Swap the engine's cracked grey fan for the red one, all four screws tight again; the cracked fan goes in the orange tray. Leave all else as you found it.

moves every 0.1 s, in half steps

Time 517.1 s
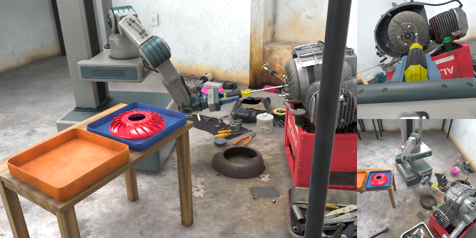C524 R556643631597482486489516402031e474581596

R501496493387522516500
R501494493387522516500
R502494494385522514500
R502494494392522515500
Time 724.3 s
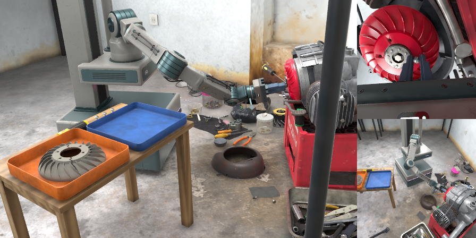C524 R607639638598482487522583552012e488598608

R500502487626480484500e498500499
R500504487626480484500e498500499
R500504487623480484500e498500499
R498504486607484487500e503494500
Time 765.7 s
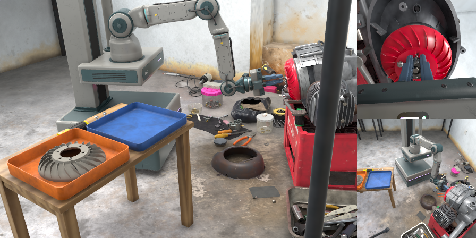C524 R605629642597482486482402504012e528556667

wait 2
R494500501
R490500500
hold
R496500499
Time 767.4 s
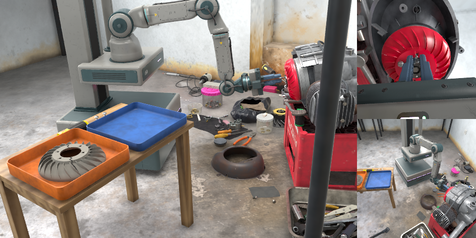C524 R604629643597482485482402504012e528555668

R503498500
R506498499
R506500499
R506500499
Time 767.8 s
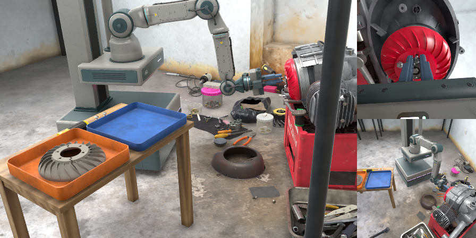C524 R604629643597482485482402504012e528555668

R506498499
R507498498
R507498498
R500500500
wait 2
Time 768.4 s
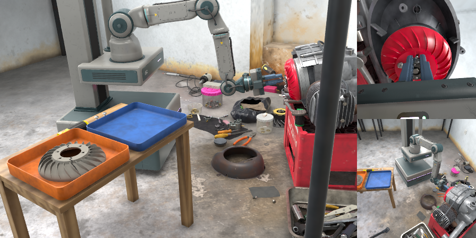C524 R605629643597482485482402504012e528555668

hold
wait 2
R494500501503498500500
R490500500
hold
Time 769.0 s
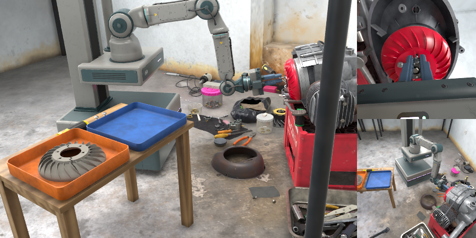C524 R604629643597482486482402503012e528555668

hold
hold
R498502499
R500504497
hold
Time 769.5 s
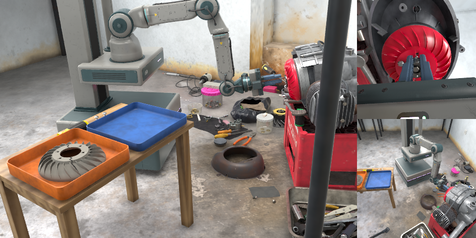C524 R604630642597482486482402503012e528555667

hold
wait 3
R503498500
R506498499
R508498499
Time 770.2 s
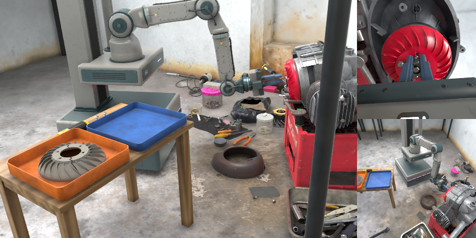C524 R604630642597482486482402503012e528556667

hold
R506498499
R506498499
R500500500
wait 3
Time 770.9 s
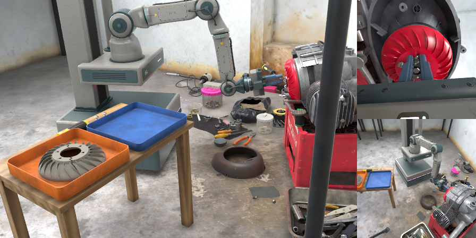C524 R605630642597482486482402503012e528556667

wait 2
R494500501498500499500
R490500503497500500500
hold
R497500500
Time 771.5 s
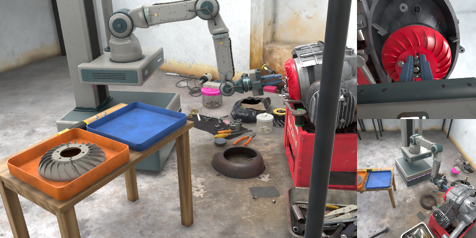C524 R604630642597482486482402504012e528556668

hold
hold
hold
R500496500
R500494500
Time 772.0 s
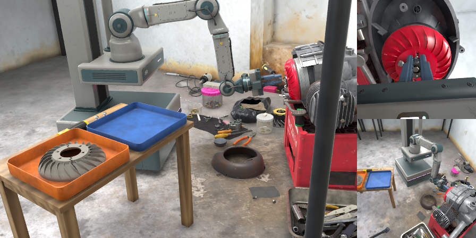C524 R604629642597482486482402504012e528556668

hold
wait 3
R500498500
R503498500
R506498499
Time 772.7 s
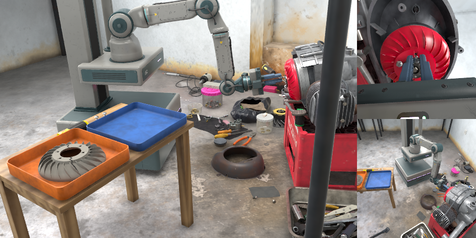C524 R604629642597482486482402504012e528555668

R508500499
R507498498
R506498499
R500500500
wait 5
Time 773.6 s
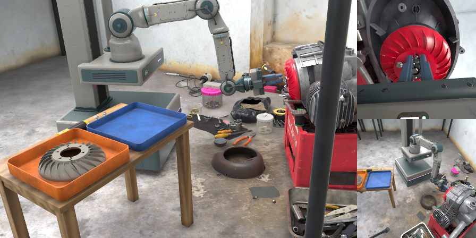C524 R605629642597482486482402504012e528555668

R494500501
R490500500
R492500501
hold
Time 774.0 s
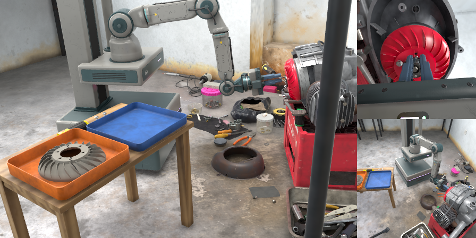C524 R604629642597482486482402504012e528555668

hold
hold
R501504498
R501506496
hold
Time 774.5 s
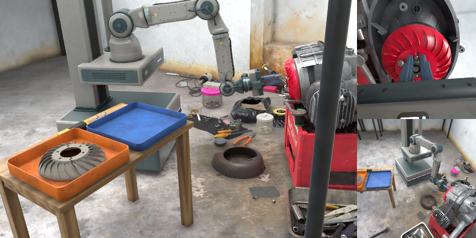C524 R604630642597482486482402504012e528556668

hold
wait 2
R502500501
R503500500
R506500499
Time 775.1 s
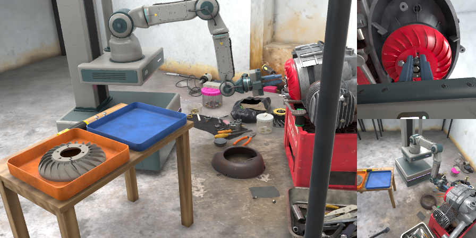C524 R604630642597482486482402504012e528556668

R507498498
R507498498
R506498499
R506498499
R500500500
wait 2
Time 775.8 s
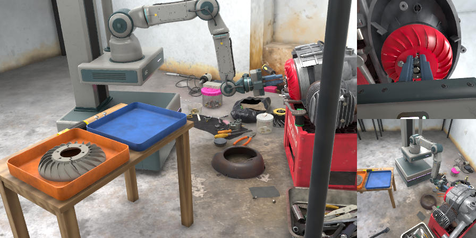C524 R605630642597482486482402504012e528556668

hold
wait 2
R496500502501500498500
R490500503
R490502503
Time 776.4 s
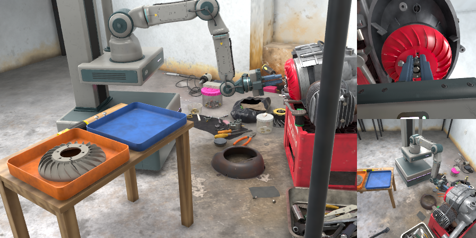C524 R604630642597481486482402503012e528556668

hold
hold
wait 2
R502498501
R503496502
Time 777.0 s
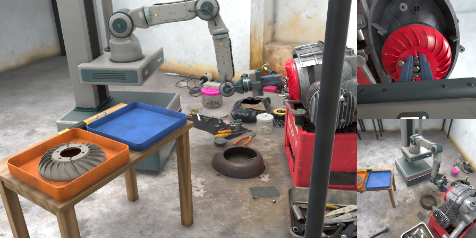C524 R604630642597481486481402503012e528556668

R506496502
R507496501
R507498498
R507498498
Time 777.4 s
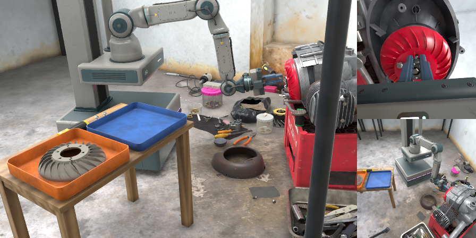C524 R605629642597481486481402503012e528556668

R506500499
R500500500
hold
hold
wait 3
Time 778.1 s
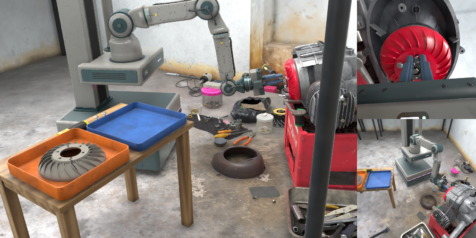C524 R605629642597481486481402503012e528556668

R501500498548492494500
R504502498597484486500
R502500497623478482500
R503500500626478481500
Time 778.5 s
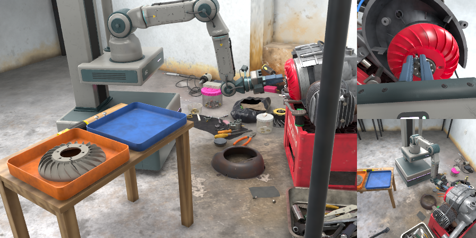C524 R605630642597482485476421443012e526555658

R503500500626476481500
R504500501626476481500
R504500501624476480500
R504498501624478480500
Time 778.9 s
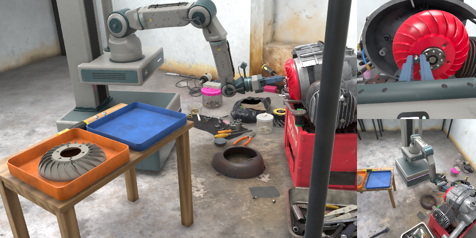C524 R605630642597482485484496401012e520557642

R503498500626476481500e458528417
R504498501626476481500
R503498500627476480500
R504496501626478479500
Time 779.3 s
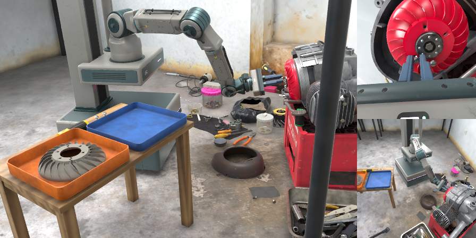C524 R605630642597483485500566425012e512563627

R504496501624476480500
R504496501624476480500
R503494500626476479500
R504494498626478479500
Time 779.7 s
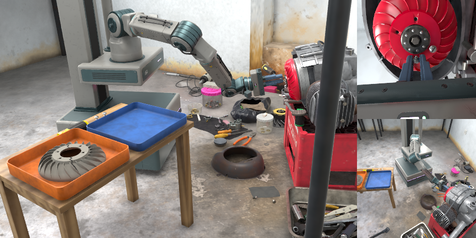C524 R605630642597482485520597514012e503573615

R504494498624476480500
R504496498624476480500
R504496498626476481500
R504496498623478482500
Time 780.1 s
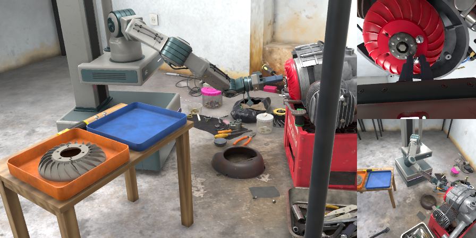C524 R605630642597482486521548585012e493585608

R504496498606482484500
R505498496581486487500
R505498496546492493500
hold
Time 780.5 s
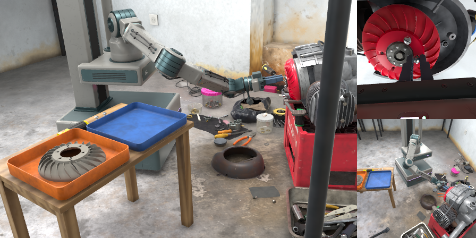C524 R605630642597482486515502599012e486595606

hold
hold
R501500498
R496500499
hold
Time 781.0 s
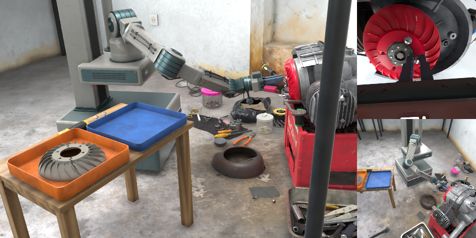C524 R604630641597482485515502599012e486595606

hold
hold
R502500501452508506500
R502500501405518515500
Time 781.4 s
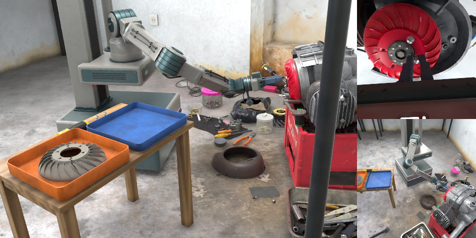C524 R604631641597482485517512598012e487594606

R503498502377524518500
R502500501377524518500
R502500501377524518500
R500500500377524518500
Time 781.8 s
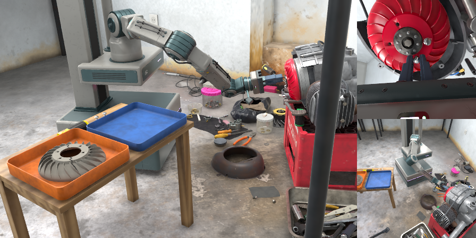C524 R605630642597482485523583551012e497580610

R502502501376524520500
R500500500376524520500
R500500500376524520500
R500500500377524518500
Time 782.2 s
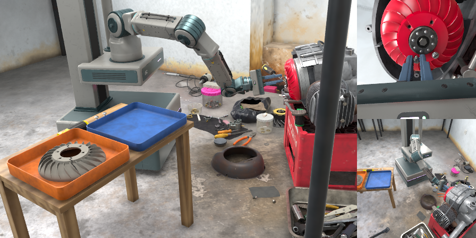C524 R605630642597482486510589456012e507568619

R502500501377522518500
R502500501376524520500
R500500500376524520500
R500500500377524518500
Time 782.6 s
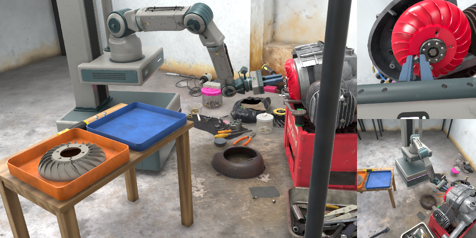C524 R605630642597482486490524403012e516560632

R498500499377524518500
R500500500376524520500
R500502500376524520500
R501500498377524518500
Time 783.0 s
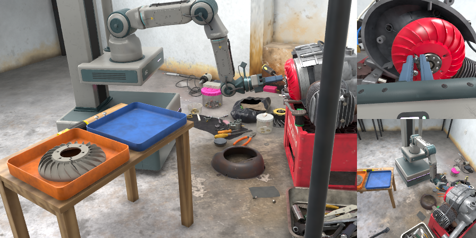C524 R605629642597482486478441422012e523555648

R500502500377524518500
R500500500380522518500
R500500500397520516500
R498502499422516513500
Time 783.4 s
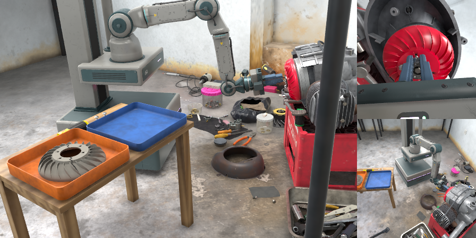C524 R605629642597481486480403490012e527555664

R500502500455510508500
hold
R500500500
hold
hold
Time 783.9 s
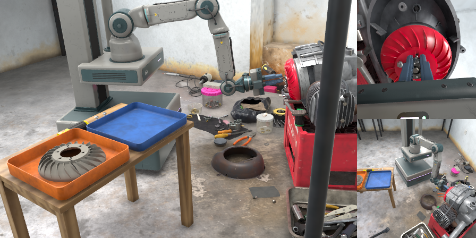C524 R605629642597482485482402503012e528555669

R494502501
R492502501
hold
R497500500
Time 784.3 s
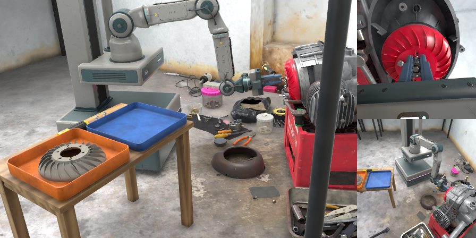C524 R604629642597482485482402503012e528555669

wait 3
R500498503
Re498494493
R500498503
hold
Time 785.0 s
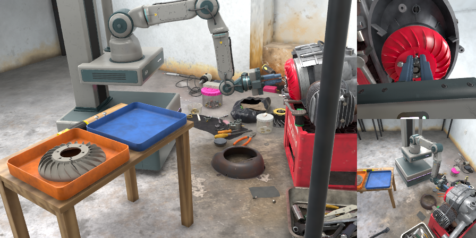C524 R604629643597482485482402503012e528555668

hold
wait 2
R501498498
R504498498
R506498499
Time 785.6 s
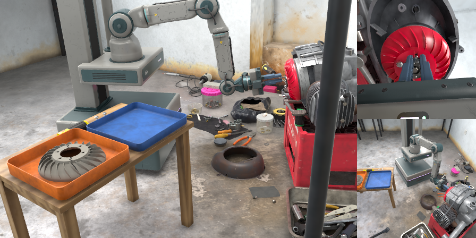C524 R604629643597482485482402503012e528555668

R506500499
R506500499
R506498499
R506498499
R500500500
hold
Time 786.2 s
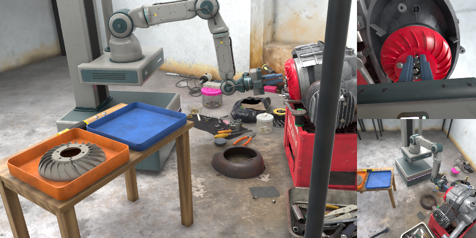C524 R605629642597482485482402503012e528555668

hold
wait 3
R494500501498500499500
R490500503498498499500
R490500503
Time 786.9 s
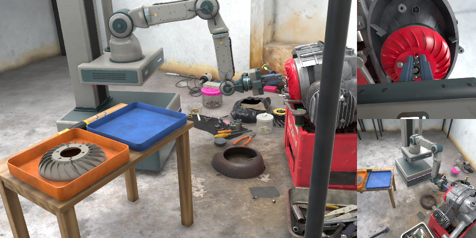C524 R604629643597481486482402503012e528555668

hold
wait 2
R500500497
R499500494
R499500494
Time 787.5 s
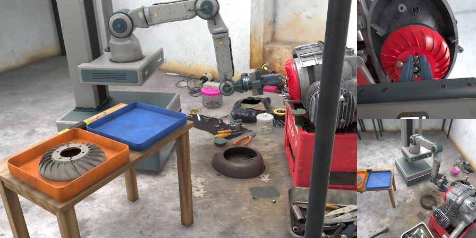C524 R603629642597481486482402503012e528555668

hold
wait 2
R503500500
hold
R506498499
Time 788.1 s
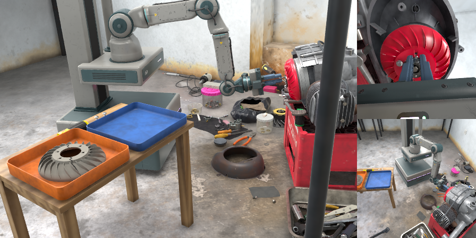C524 R604629642597481486482402503012e528555667

R506498499
R507498498
R506498499
R506498499
